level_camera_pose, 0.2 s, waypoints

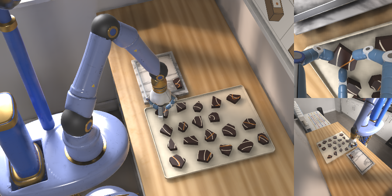R -59 1571 1225, 0 100 0, 84 0 -55, 39, tips 0 -27 132, 24 14 133, -24 13 134. Base. Camera 2428, -6 77 64, 100 8 0
R485893556500600500584500445039t500500500i500500500m500500500 B500500500

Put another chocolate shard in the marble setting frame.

R485893556500600500584500445023t500507497i492496495m508496495
